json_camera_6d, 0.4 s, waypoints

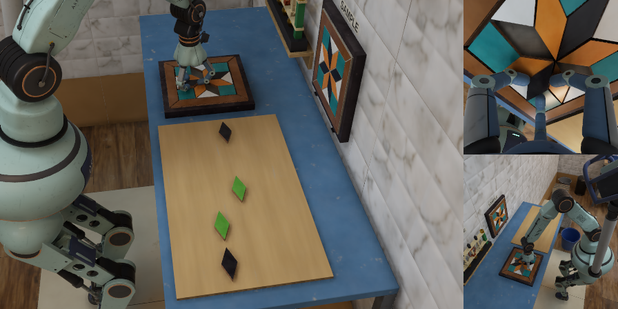R -121 -211 1635, -1 73 69, 55 58 -60, 35, tips 0 -28 133, 21 12 132, -21 12 132. Base. Camera 1003, 1 -73 -69
{"arm": {"position": [-0.121, -0.211, 1.635], "rotation": [0.838, -0.368, 0.404, 0.546, 0.580, -0.604], "gripper": 0.035, "thumb": [0.000, -0.028, 0.133], "index": [0.021, 0.012, 0.132], "middle": [-0.021, 0.012, 0.132]}, "base": [0.000, 0.000, 0.000]}

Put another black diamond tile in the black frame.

{"arm": {"position": [-0.121, -0.210, 1.635], "rotation": [0.837, -0.369, 0.404, 0.546, 0.580, -0.604], "gripper": 0.033, "thumb": [0.000, -0.027, 0.132], "index": [0.022, 0.012, 0.132], "middle": [-0.022, 0.012, 0.132]}, "base": [-0.001, 0.000, 0.000]}
